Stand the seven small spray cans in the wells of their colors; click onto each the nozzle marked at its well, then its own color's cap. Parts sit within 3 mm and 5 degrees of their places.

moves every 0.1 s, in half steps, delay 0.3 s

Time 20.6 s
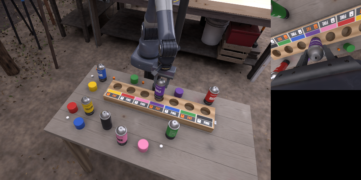C549 R538663407500600499407500538051e532548469

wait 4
R500500500
hold
hold
hold
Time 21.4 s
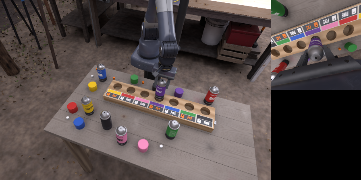C549 R538665408500600500407500538051e532548468

R498506501
R498518501
R499526503
R499528503
R498530501
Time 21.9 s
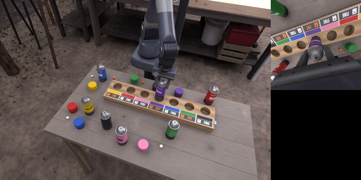C549 R539666408500600500407500538051e533548468

R498532501
R499526503
R499520503500500500519
R501510502
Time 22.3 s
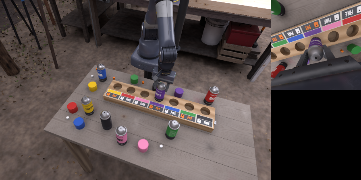C549 R539672408500600500407500538051e533550463

R500504500
hold
hold
hold
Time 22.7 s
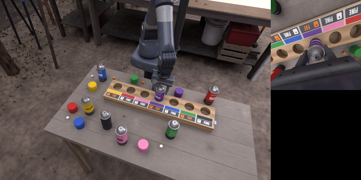C549 R539677408500600500407500538060e534552459

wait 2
R499474503500500500505
R498444501
R490418491
R478410478
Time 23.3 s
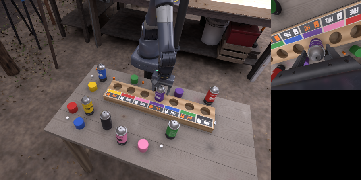C549 R539677408500600500407500538070e534552459

R459426456
R442452437
R433476424
R431492420
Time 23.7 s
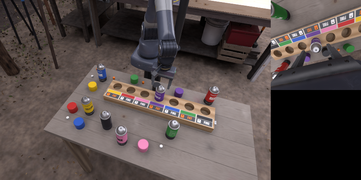C549 R536659404500600500407500538075e532548469

R428502417
R429508419
R429510421
R432510422
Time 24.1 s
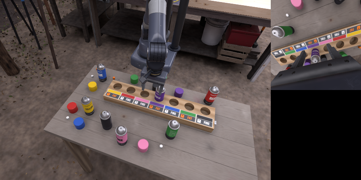C549 R521655387500600500407500538075e527552460

R431508420498502501500
R431508420
R429510421
R433514425
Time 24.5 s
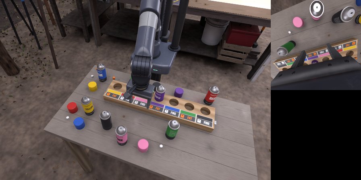C549 R505657369500600500407500538075e520561445

R444522436
R459530452
R476530473
R490524491
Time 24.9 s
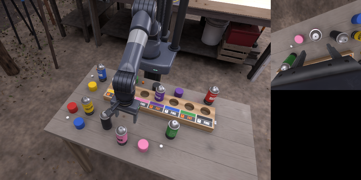C549 R490660352500600500408500538075e512576431

R497512499
hold
hold
R501498502
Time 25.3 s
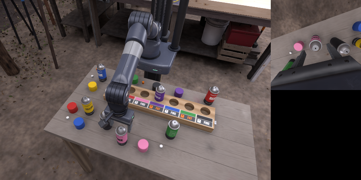C549 R486666346500600500408500538075e509586425

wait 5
R501500504
R501504504
R501508502
R499510503
R499510503
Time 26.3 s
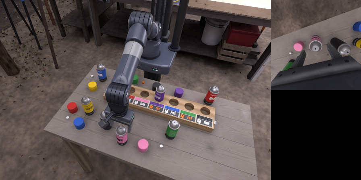C549 R486666346500600500408500538075e509586425

R499510503
R501510502
R501510502
R499510503
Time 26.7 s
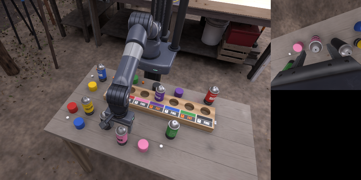C549 R486669346500600500408500538075e509586424

R499510503
R499508503
R501508502
R501510502
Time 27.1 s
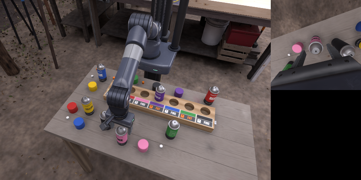C549 R486671346500600500408500538075e509587424

R499510503
R499508503
R499508503
R501510502
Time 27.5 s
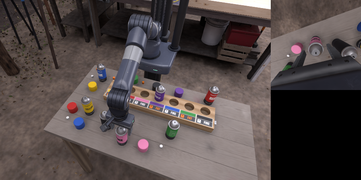C549 R486674346500600500408500538075e508588423

R501510502
R499510503
R499510503500500500467
R499508503
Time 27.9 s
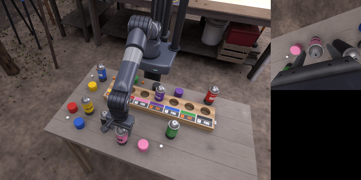C549 R486676346500600500408500538075e508589423

R501504502
hold
R499500503
hold
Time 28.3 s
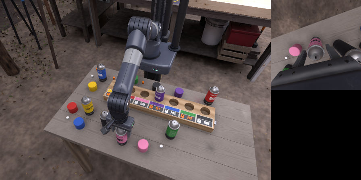C549 R486678346500600500408500538064e508590422

hold
R500480506
R504462511
R515444531
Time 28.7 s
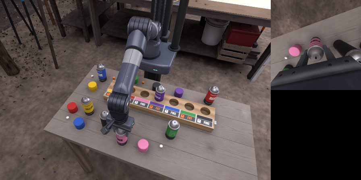C549 R486679346500600500408500538051e508590422

R523438553
R532446575
R538466588
R541480596
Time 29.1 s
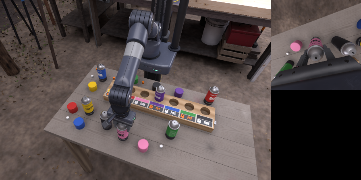C549 R488671351500600500408500538051e509584425

R542486599
R543490601
R542492599
R544492599
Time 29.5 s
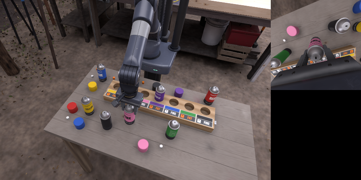C549 R497664370500600499408500538051e515567440

R544492599
R541494598
R541494596
R537496586
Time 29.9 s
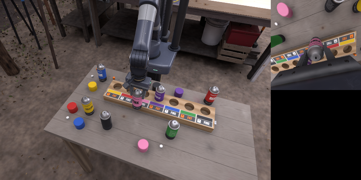C549 R507663392499600499408500538051e520554455

R529500568
R520508544
R509514522
hold
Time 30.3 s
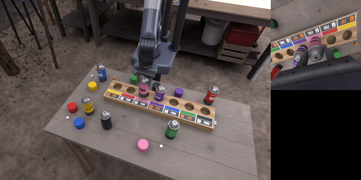C549 R516663411499600499408500538051e525547471

R499502503
hold
hold
hold
